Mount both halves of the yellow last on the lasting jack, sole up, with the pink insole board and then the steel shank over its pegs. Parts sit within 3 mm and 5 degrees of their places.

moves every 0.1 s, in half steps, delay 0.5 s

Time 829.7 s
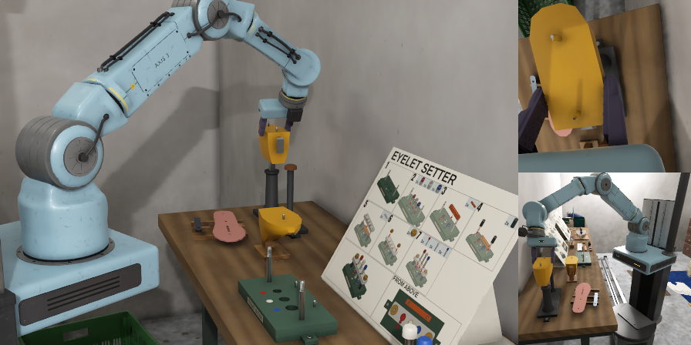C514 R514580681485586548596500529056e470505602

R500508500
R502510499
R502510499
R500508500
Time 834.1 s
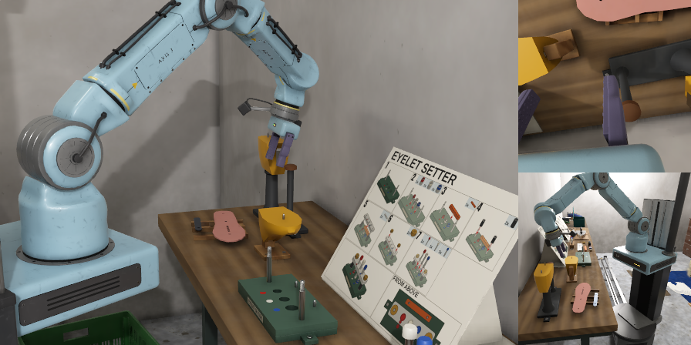C514 R504588637473596488461500592071e474497589

R490520447509438495500
R490520447509438495500
R487520447508438497500
R487520447509436498500
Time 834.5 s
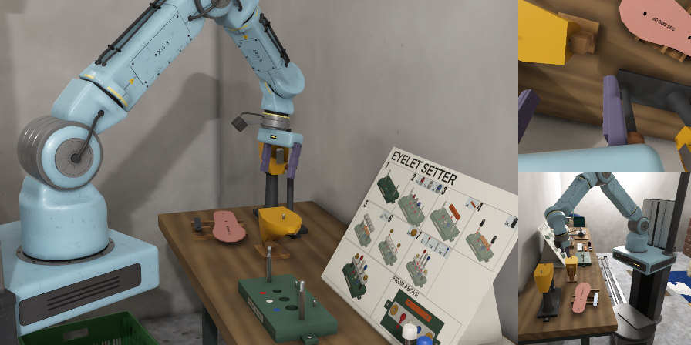C514 R501593625485597482423500563071e472491584

R488520449509438498500
R489518450507440499500
R489514460506450501500
R492510471506466501500
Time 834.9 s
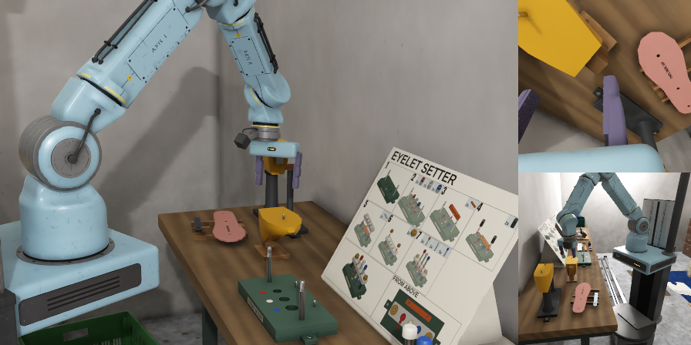C514 R499597614497599484402500521071e471487576

R496506485503482500500
hold
hold
hold
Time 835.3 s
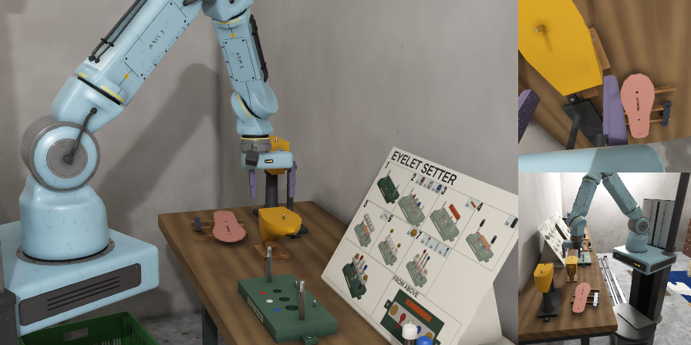C514 R496601603503599490403500477071e472484568

R506514518
R513528536501502502500
R510538530
R505538514
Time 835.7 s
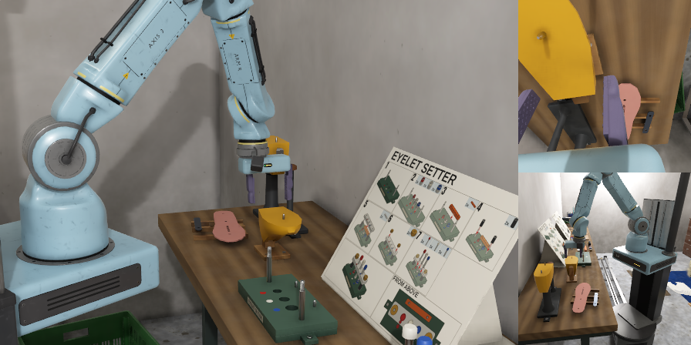C514 R495602602503600491405500469071e472483567

R504536505
R505530504
R504518502
R503506500
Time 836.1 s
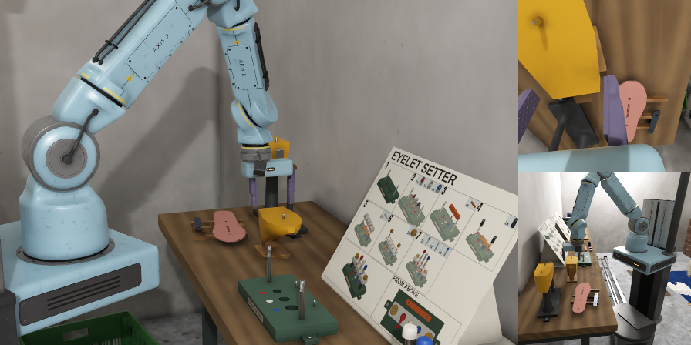C514 R497607607502600491405500470071e476488571

hold
R503502500500498500460
R503502500500498500460
R503502500500500500460
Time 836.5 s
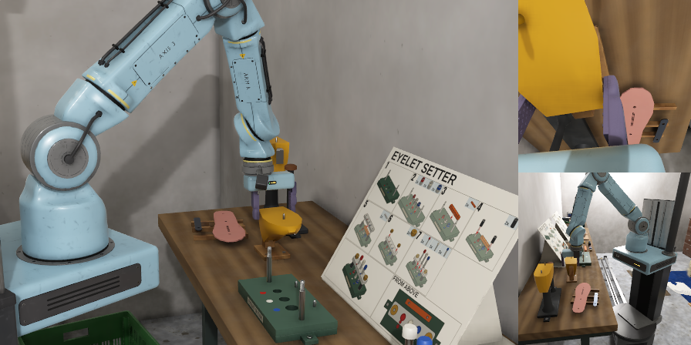C514 R498613607502600491405500470071e478492575

R503502500502500499460
R503502500502500499490
R503502500500500500490
R503502500500500500490
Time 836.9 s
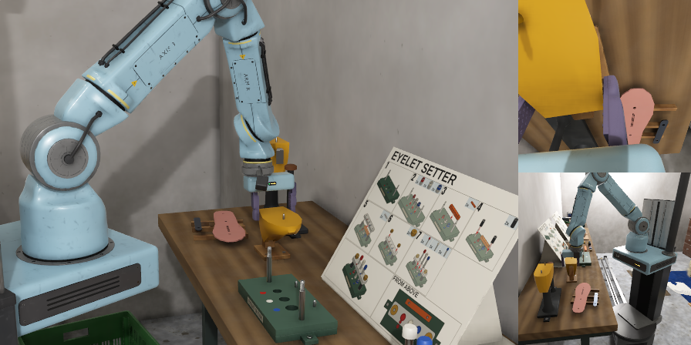C514 R498613607502600491405500469066e478492575

hold
hold
hold
hold
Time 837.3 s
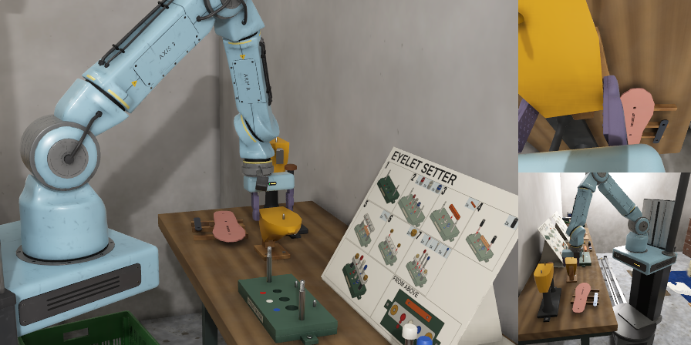C514 R498613607502600492405500469065e479492575

R503474500
R503444500
R503418500
R503410500
R503402510
R505398526
R504412555499500498500
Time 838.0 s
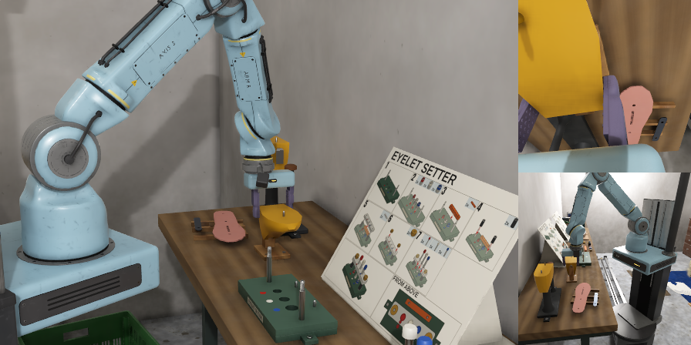C514 R498608608502600491405499469065e477489572

R507432581
R510454598497500500500
R511468605497502500500
R511474608
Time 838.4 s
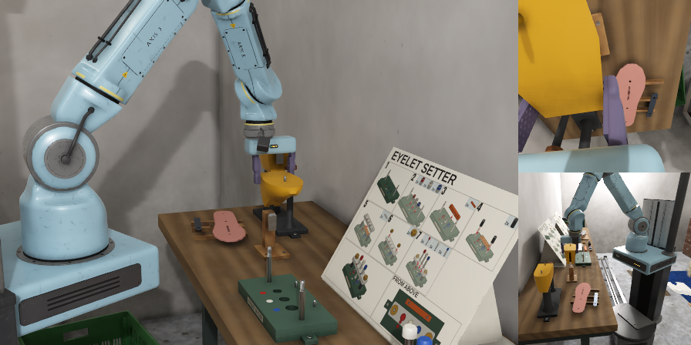C514 R499588610503600492405500469065e468479565

R511474608e516546563
R511472605499500498500
R510474601497502500500
R505480585
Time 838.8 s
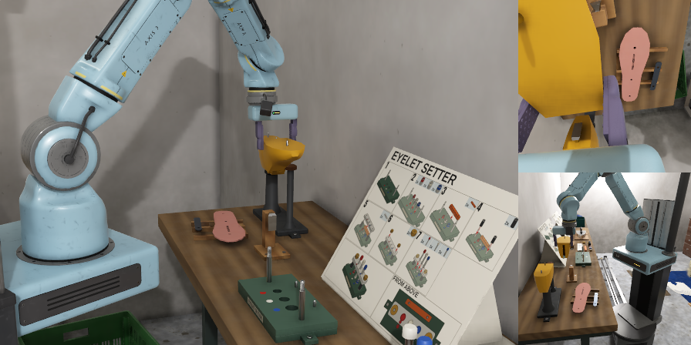C514 R501576630502599490405499470065e467483574

R504484560
R505488532
R503494518
hold
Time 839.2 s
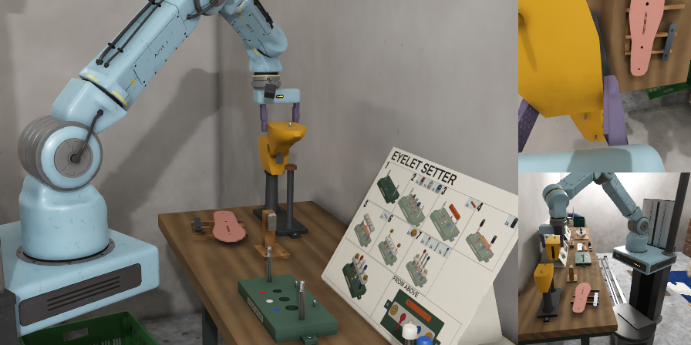C514 R503571653502599489404499471065e470494589

hold
hold
hold
hold
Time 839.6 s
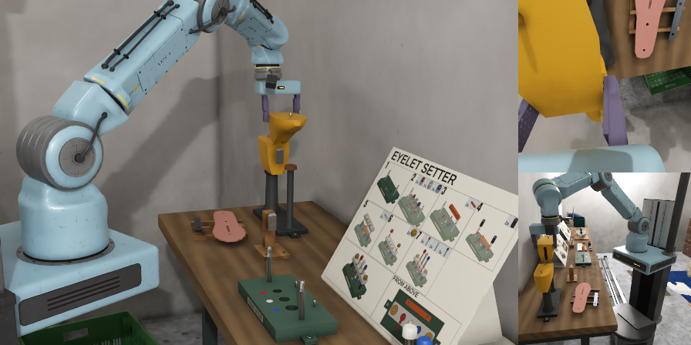C514 R504569662502599489404499471065e470499596

R500502503499500498500
R499506506
R499508508
R499506506
R500506503
R500508503
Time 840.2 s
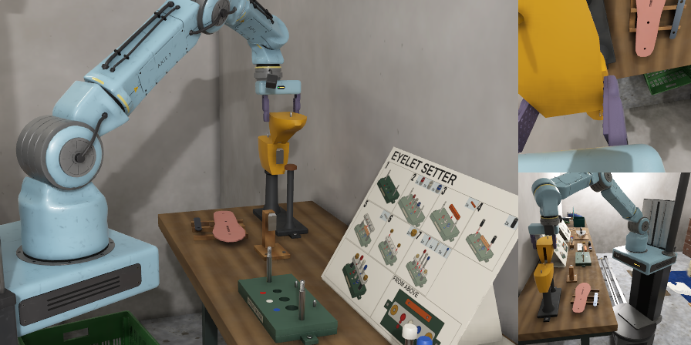C514 R504569662502599489404499471065e470500596

R498510501
R498512501
R500516500
R501500502500500500500
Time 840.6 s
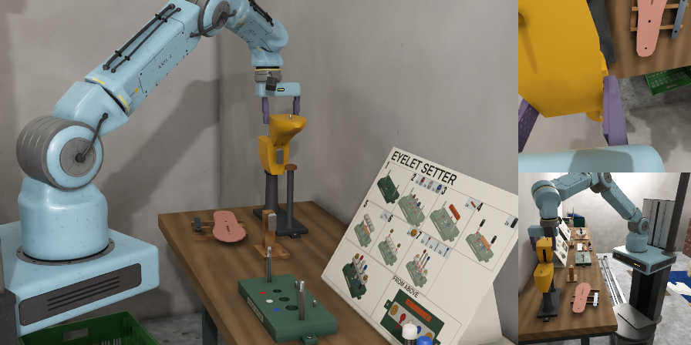C514 R504570664503599488404499471065e470501597

hold
hold
hold
hold
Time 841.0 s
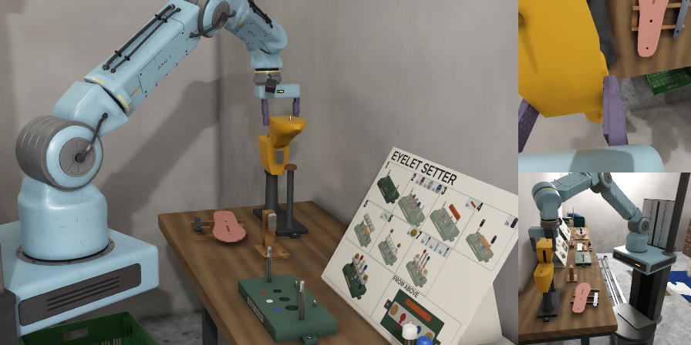C514 R504571664504599489404500471065e470501598

hold
hold
R497500500497500500500
R497498500
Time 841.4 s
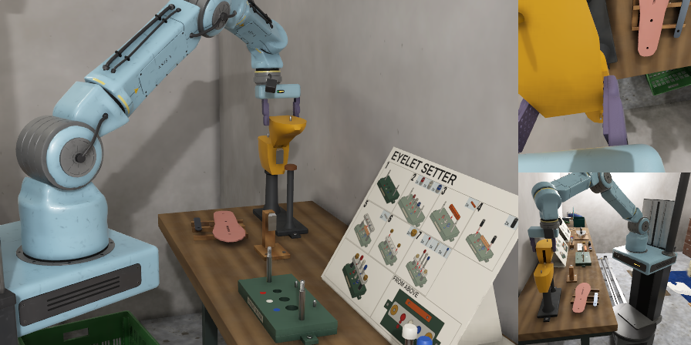C514 R504571664503599489404500472065e470501597

R497500500
R499506498
R500510500
R500510500
R500510500
R500510500
R500510500
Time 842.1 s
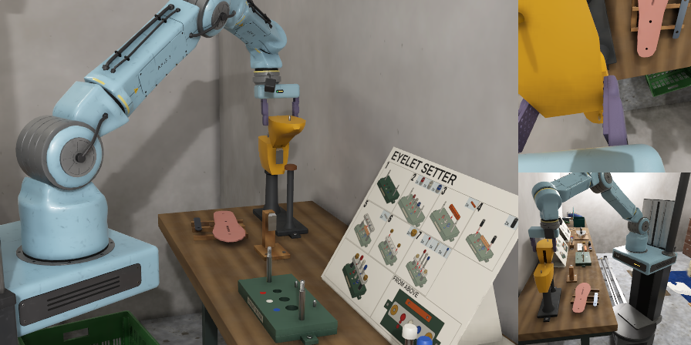C514 R503572664503599488404500471065e469501598

R500510500
R500510500
R500508500500498500500
R500508500
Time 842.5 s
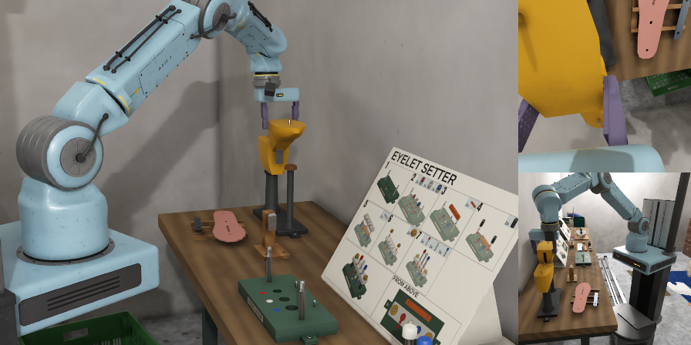C514 R503574664503599488404500472065e470502598

R500510500
R498510501
R498510501
R500510500
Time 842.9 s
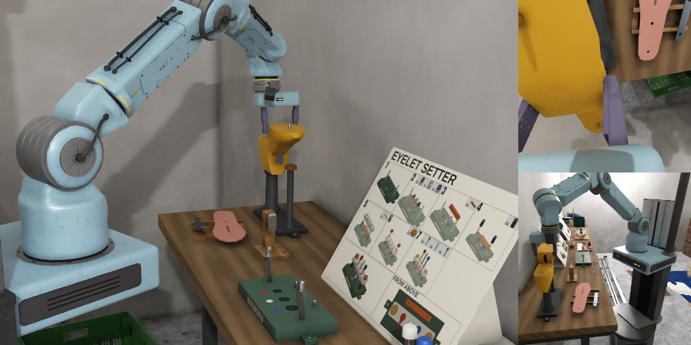C514 R503577664503599488404500471065e471503598

R500510500
R500510500
R498510501
R498510501
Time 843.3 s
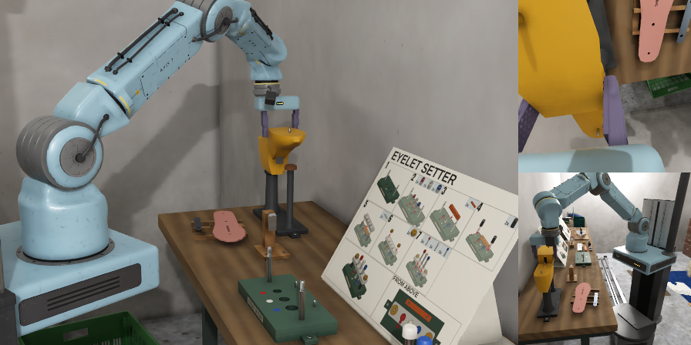C514 R503579664503599488404499471065e471504599

R500510500
R500510500
R500510500
R498510501
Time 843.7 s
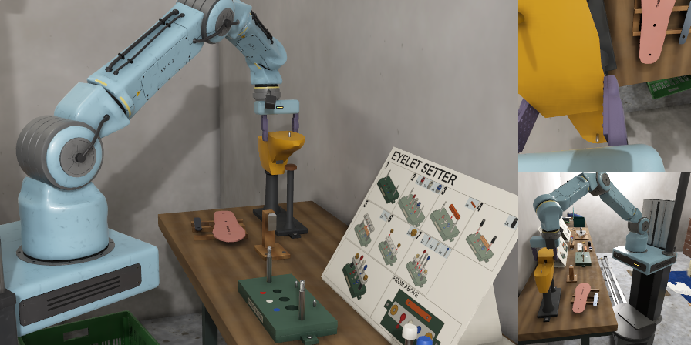C514 R503582664503599488404499471065e472505599

R500510500
R500510500
R500510500
R498510501
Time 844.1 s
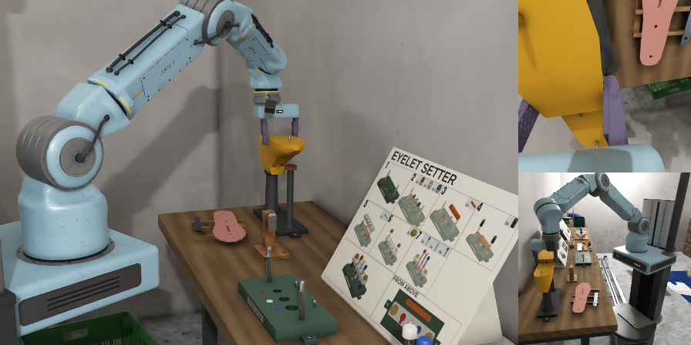C514 R503584664503599488404499471065e472505599

R498510501
R500510500
R500510500
R500508500
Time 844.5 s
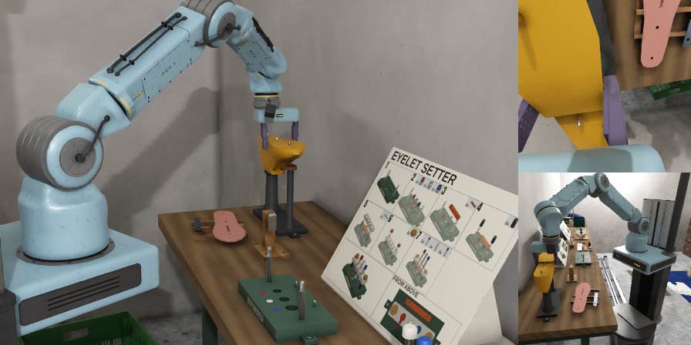C514 R503587664503599488404499471065e472506600

R500508500498500501500
hold
hold
R501500502500500500500
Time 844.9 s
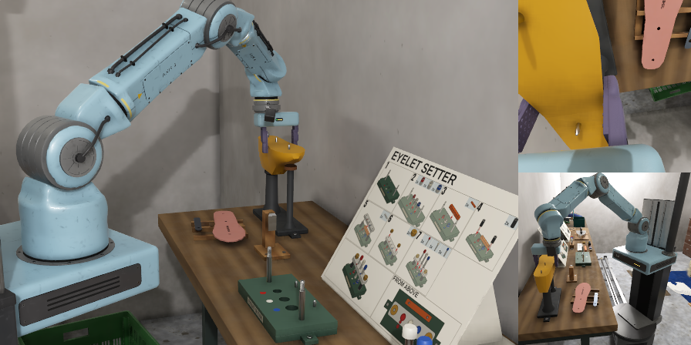C514 R503588664503599488404500471065e473507600

hold
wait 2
R500498500
hold
hold
